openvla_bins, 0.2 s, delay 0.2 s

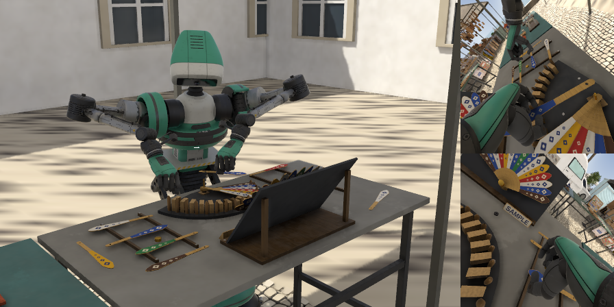R -209 139 1822, 2 96 29, 65 21 -73, 17, tips 17 24 107, 17 70 108, 6 43 74, -10 40 66, -22 39 59. L -19 80 1998, 2 96 27, 64 -22 73, 8, tips 18 -30 107, 18 -62 108, 6 -44 68, -10 -41 61, -22 -40 55. Base. Camera 757, -1 -96 -28

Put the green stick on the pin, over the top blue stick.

128 131 120 129 129 126 46 128 128 128 128 128 128 128 128 128 128 128 128 128 128 128 128 135 131 132 126 134 13 128 128 128 128 128 128 128 128 128 128 128 128 128 128 128 128 128 128
